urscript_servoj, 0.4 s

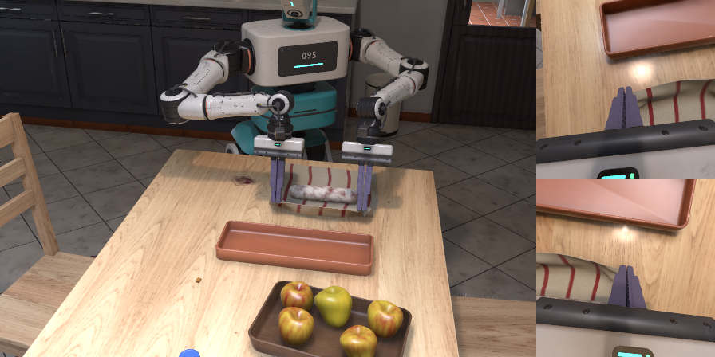R joints 77 47 -74 105 69 -98 86, 506 -252 56, 20 -12 -97, -53 -85 0, 2. L joints 88 5 -90 63 75 -65 29, 633 -58 59, 38 -23 -89, -53 -85 0, 2. Torso joints 257. Base. Camera 1801 -792 867, -82 33 -47, 37 93 1
servoj([1.3380, 0.8208, -1.2838, 1.8247, 1.2086, -1.7044, 1.4975]) # right
rq_move(251) # right
servoj([1.5322, 0.0841, -1.5788, 1.1038, 1.3158, -1.1328, 0.5130]) # left
rq_move(251) # left
set_torso([0.257])
set_base([0.000, 0.000, 0.0000])

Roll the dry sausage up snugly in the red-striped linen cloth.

servoj([1.3956, 0.8034, -1.2851, 2.0142, 1.2881, -1.8060, 1.6961]) # right
servoj([1.5812, 0.2906, -1.5690, 1.4854, 1.2947, -1.2119, 0.6851]) # left
rq_move(250) # left
set_base([0.000, 0.000, 0.0003])
